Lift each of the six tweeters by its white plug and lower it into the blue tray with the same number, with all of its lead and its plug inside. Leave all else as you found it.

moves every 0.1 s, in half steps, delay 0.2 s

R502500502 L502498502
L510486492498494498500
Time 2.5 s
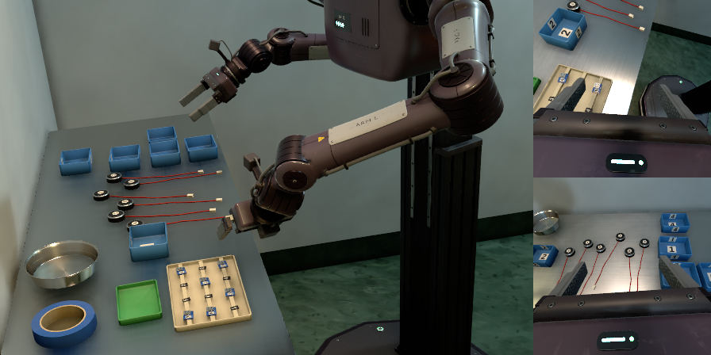C525 R441652683418551474469500595110e574626704 L481676570468566568591502541110e572595516

L521470475496486496500
L539454455496480496500
L554444442496478496500
L564444434494476494500
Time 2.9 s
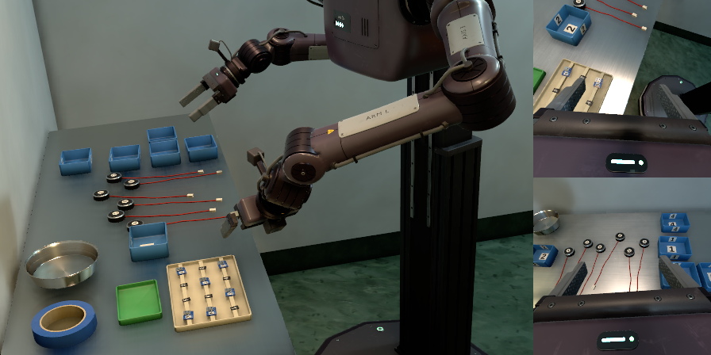C525 R441653683418551474469500595110e574626704 L484672566465568564588501548110e576593515

L570454432494472492500
L574464432494472492500
L576474430494472494500
L578480431494474494500
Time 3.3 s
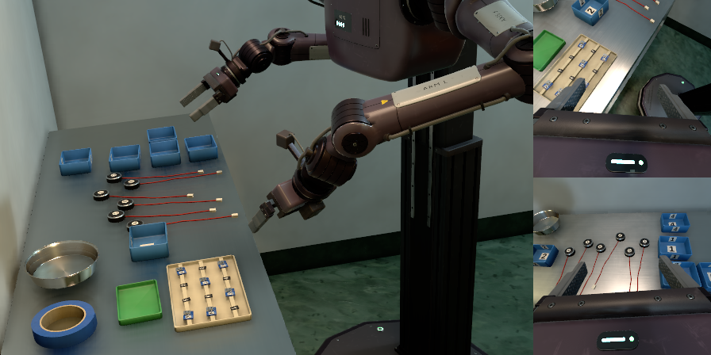C525 R441652683418551474469500595110e574626704 L499661551456573553576500565110e597584514

R500498502 L582482431494476492500
L572484440496478494500
L553488456496482496500
L531494475498488496500
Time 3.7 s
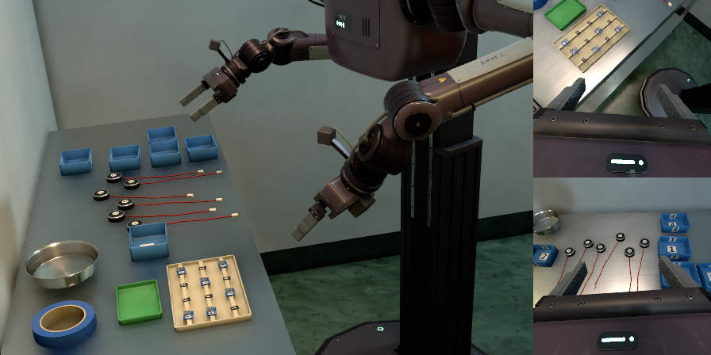C525 R441652683418551474469500595110e574626704 L516656535450577539562500579110e617574520

L512498492
L502498500
hold
hold
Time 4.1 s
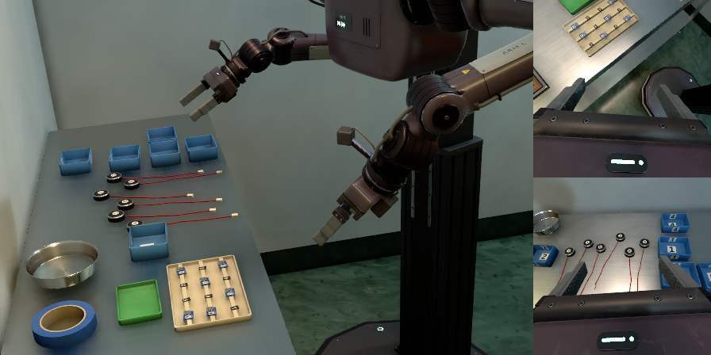C525 R441652683418551474469500595110e574626704 L522655530449579535556500583110e624570524

hold
hold
L502498506
hold
hold
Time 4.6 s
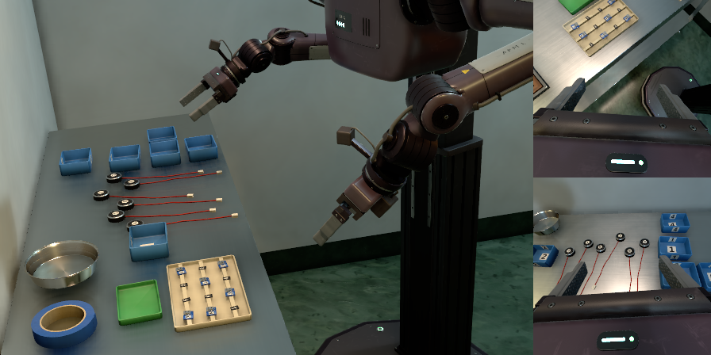C525 R441652683418551474469500595110e574626704 L522655530449579535556499583110e624570524

hold
R500500500
R500500494498500500500
R500502486494498498500
R499502474490496494500
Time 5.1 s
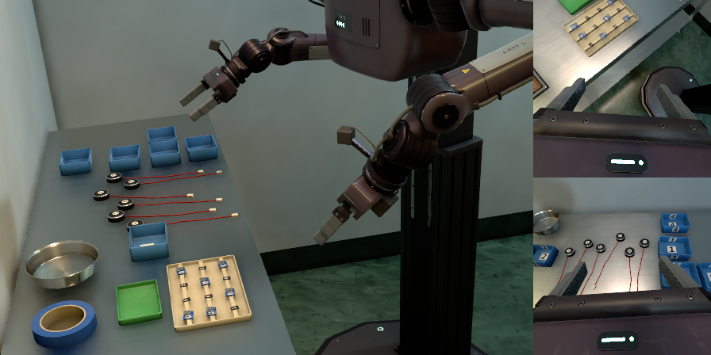C525 R441652683418551474469500595110e574626704 L522655530449579535556499583110e625570524

R497502460488496492500
R498504448486496490500e476514511
R500502436484494489500e472516515
R504502428482492487500e466518513
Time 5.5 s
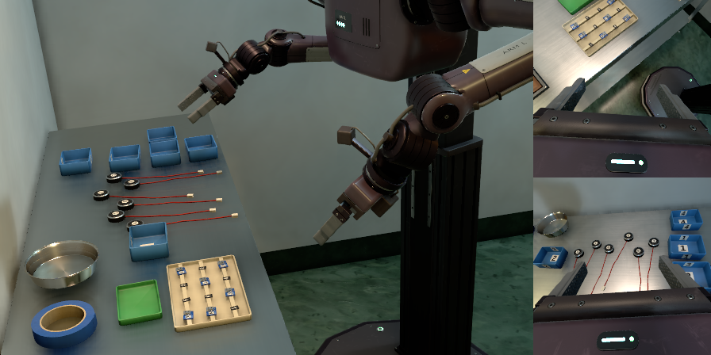C525 R441653676421552469468507594110e571628705 L522655530449579535556499583110e625570524

R507500420479492485500e460522513
R513500412479490481500e454524515
R517500407481490479500e446524516
R523500405483490479500e440522516
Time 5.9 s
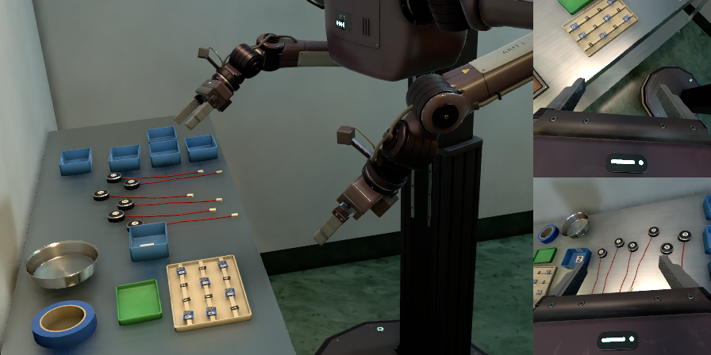C525 R441653660428554457464524590110e564632708 L522655530449579535556499583110e625570524

R533500407487490476500e436522516
R541502411491490474500e428520516
R545506416495490474500e422518515
R550510426499492474500e416514515
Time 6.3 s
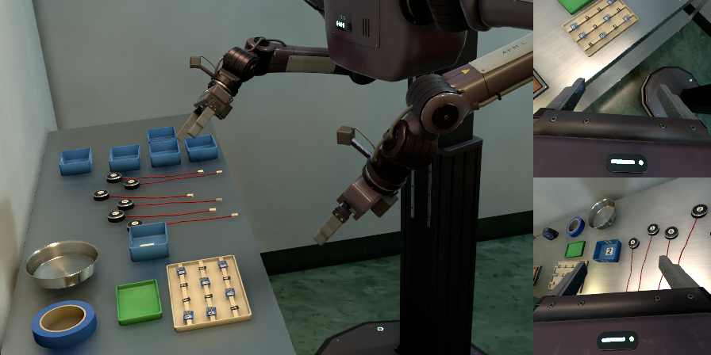C525 R446654638441560445464541584110e552637711 L522655530449579535556499583110e625570524

R552514438505494476500e412508515
R552520452511498480500e408504513
R549524468515500483500e406498513
R544524485518502489500e402492509
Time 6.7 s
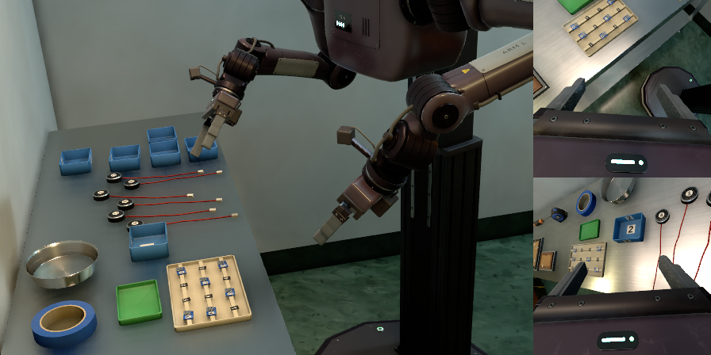C525 R456656621457569442468548582110e534640715 L522655530449579535556500583110e625570524

R534520495520506495500e398484507
R520512499516504501500e396478501
R508500500510500508500e400468497
R500488496506494510500e406466493
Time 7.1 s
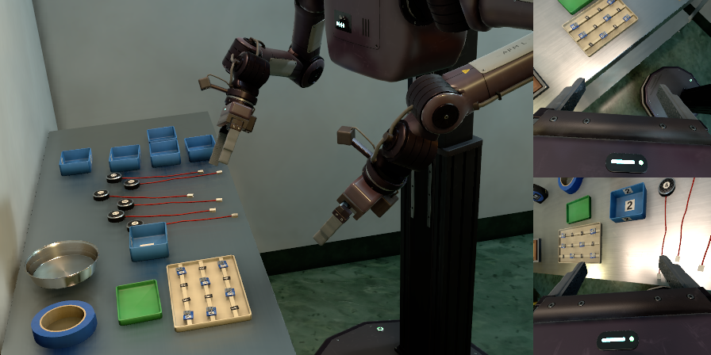C525 R465661616461580454474538589110e513638718 L522655530449579535556499583110e625570524

R498476492502488510500e414462487
R496470490500484510500e422456487
R496468492502484508500e422454489
R496470498504484506500e428450488
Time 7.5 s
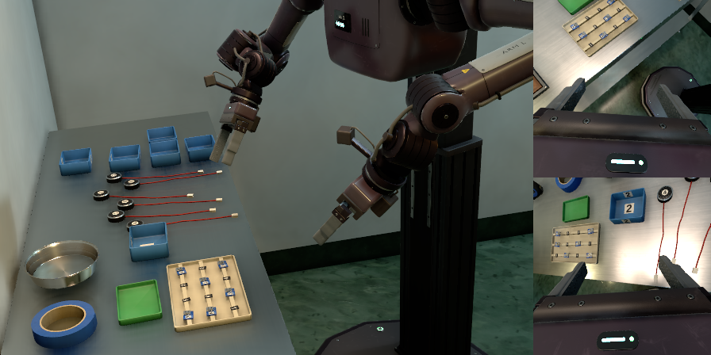C525 R466658615457579457468531589110e491630718 L522655530449579535556499583110e625570524

R496474506506486506500e436446492
R496482512506490504500e444444492
R499490516508494500500e450446490
R505500518508498498500e456448485
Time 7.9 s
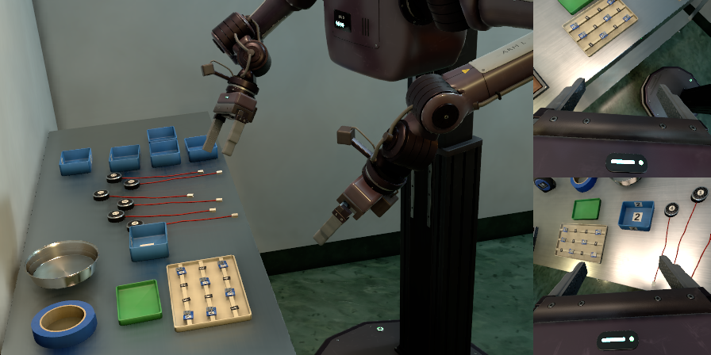C525 R464652614458578454456526586110e476618716 L522655530449579535556499583110e625570524

R511508516508504496500e457454481
R515516516508508494500e461458475
R517522515506510492500e469458475
R515526520508510494500e469460477
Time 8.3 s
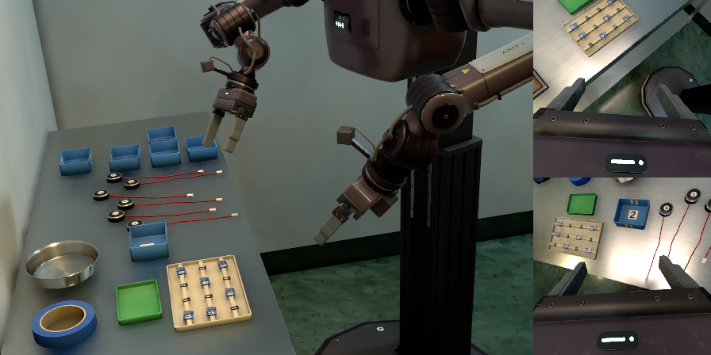C525 R465652617459581458455521587110e466607713 L522655530449579535556499583110e625570524

R511526526508512496500e473460475
R505526532508514498500e475460477
R497524536508514498500e481458481
R491522540508516500500e481460485
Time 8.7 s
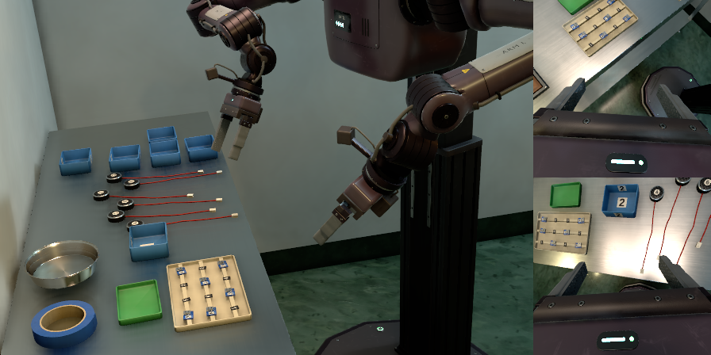C525 R468657621460585466463519591110e459598708 L522655530449579535556499583110e625570524

R487520544508516502500e487460484
R483516547508516504500e489460484
R479514547508518504500e488460486
R476510549508518504500e492460488
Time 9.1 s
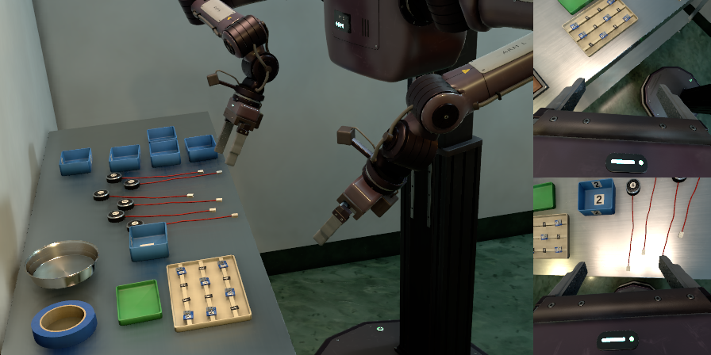C525 R466663629456587476474513596110e455589705 L522655530449579535556499583110e625570524

R476508549508516506500e492466490
R476506549506516506500e496466492
R473502547506516506500e496464494
R475498545506516506500e496470494
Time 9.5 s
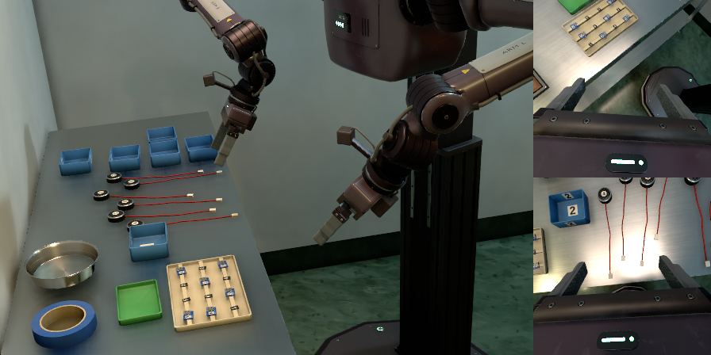C525 R461665639451586488487507599110e453581703 L522655530449579535556499583110e625570524

R477498541504516506500e498474494
R479498539504514506500e500476494
R479496535504512506500e496478494
R483498531502510506500e498482496
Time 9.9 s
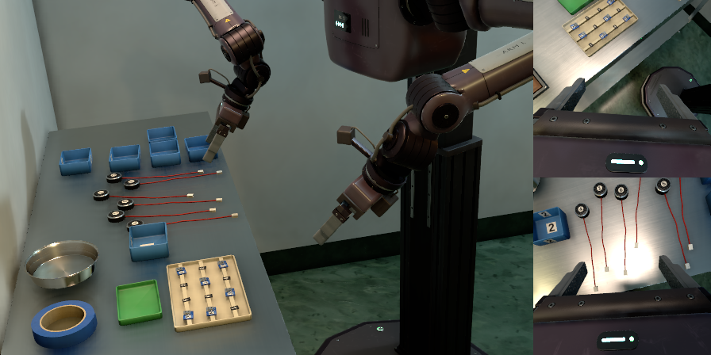C525 R456666649446584497499503600110e453574702 L522655530449579535556499583110e625570524

R487496524502508506500e500488494
R491496520502506504500e498492496
R492498514502504502500e502490500
R496498510500504502500e500496498
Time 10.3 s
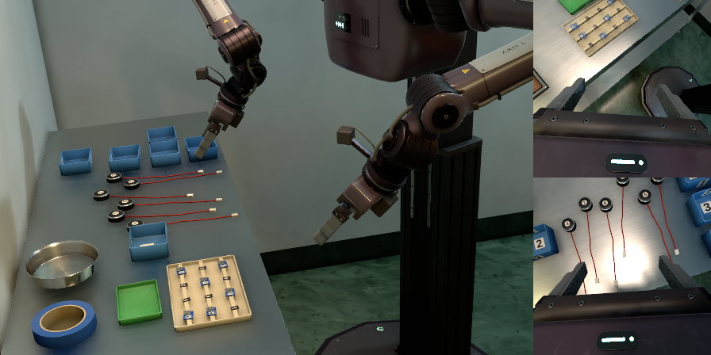C525 R452665655443582504507500600110e453570702 L522655530449579535556499583110e625570524

Re500498496
R500498502500500500500
hold
hold
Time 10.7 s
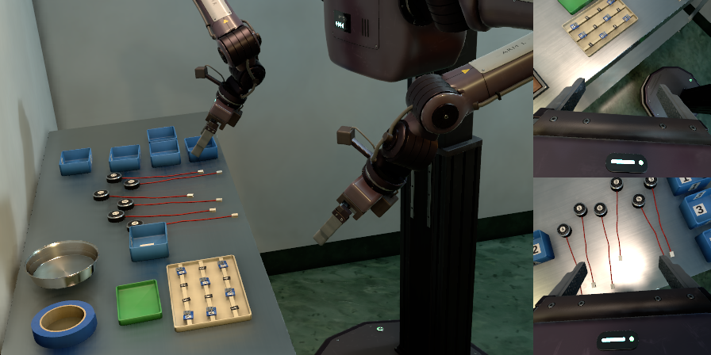C525 R451665657442581506510500600110e453568701 L522655530449579535556499583110e625570524

R502500502
hold
hold
R504498504
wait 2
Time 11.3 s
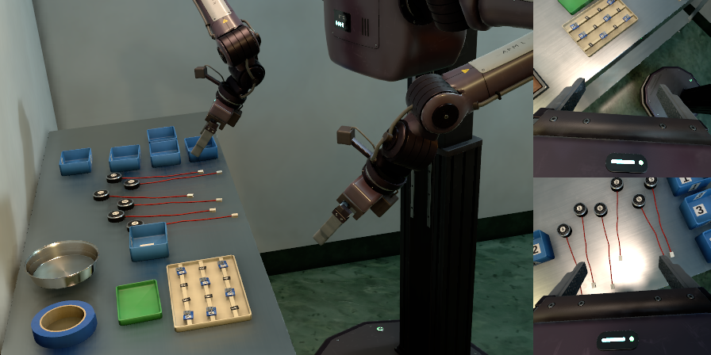C525 R450665657442581506509500600110e453568702 L522655530449579535556499583110e625570524

R496518502500500500460
R490538500500500500460
R488554500500500500460
R486562498e500534504
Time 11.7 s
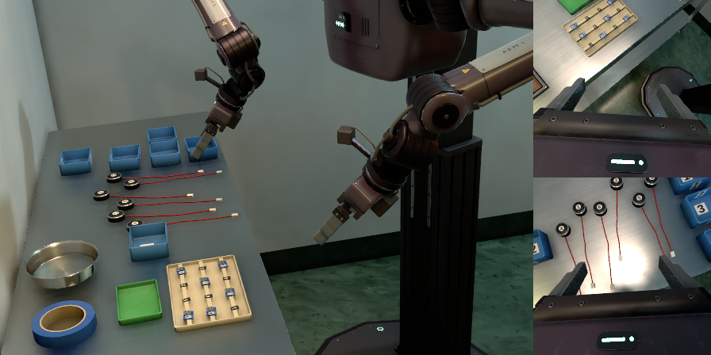C525 R450668657442581506509500600110e453569702 L522655530449579535556500583110e625570524

R484566497498498500460e507544518
R486564496498500502460e509552526
R490550498498500502460e511540522
R492536500500500500462e507524516
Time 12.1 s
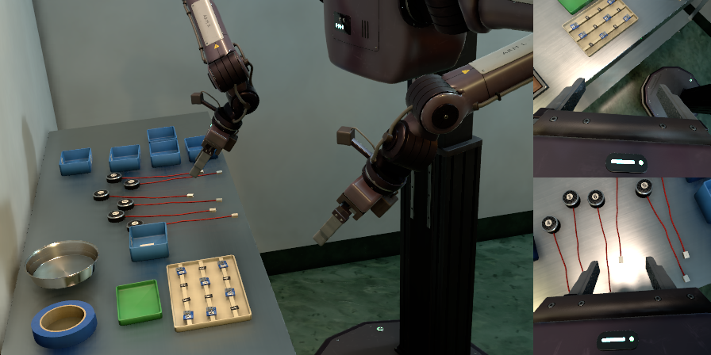C525 R447680657442581506509500600070e453577703 L522655530449579535556499583110e625571524

R496518500e504516510
R500504500e500504506
Re498498502
hold
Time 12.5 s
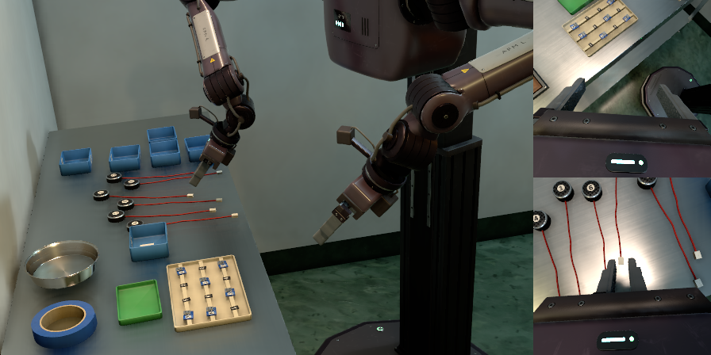C525 R444689656441581506510499600018e455584706 L522655530449579535556500583110e625570524

hold
R500502500498500500500
R496506500e502504508
R494508502e504508510
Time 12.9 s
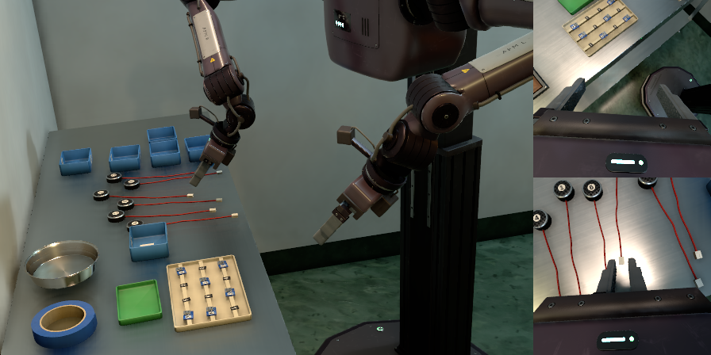C525 R445689656441581506509500600018e455584706 L522655530449579535556500583110e625570524

R494508502e504508508
R494508500
R494508500
R494508502
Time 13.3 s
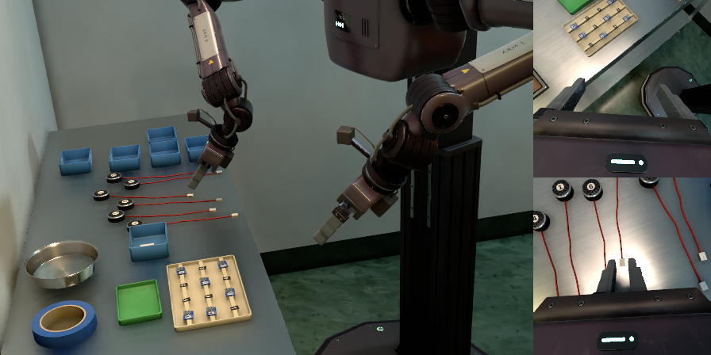C525 R443691656441581505510500600018e456585708 L522655530449579535556499583110e625570524

R494508502
R494508502
R494508500e504508506
R496508502e506510508
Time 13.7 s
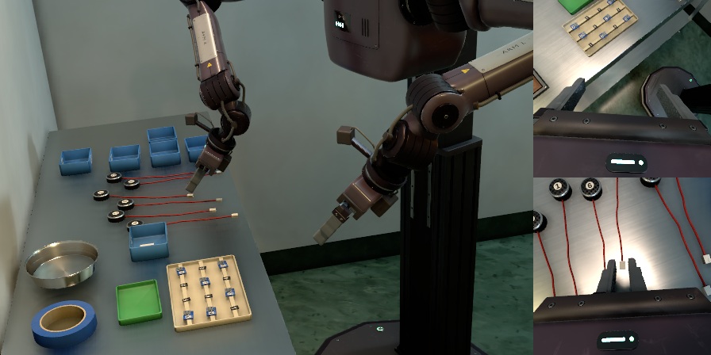C525 R442693656441581505510500600018e455585708 L522655530449579535556499583110e625570524

R496508504e504508508
R496508502
R496508502
R498508500
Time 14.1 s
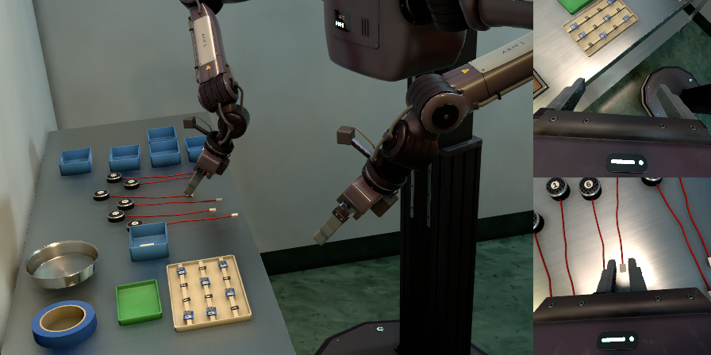C525 R440694656441581505510500600018e456587709 L522655530449579535556499583110e625570524

R500508502
R502508502
R502508502
R502508502
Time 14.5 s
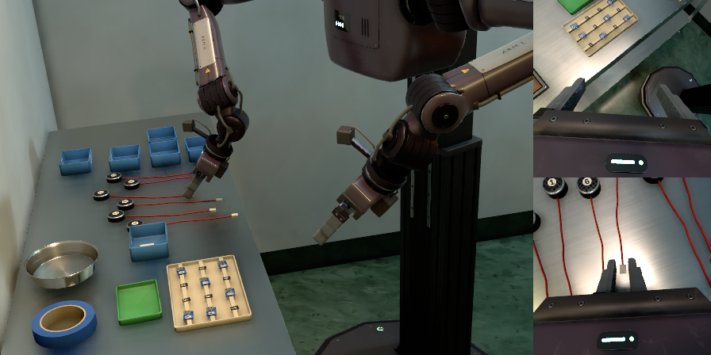C525 R440697656441581505510500600018e456588708 L522655530449579535556499583110e625570524

R502512502
R502500502
hold
R500500502
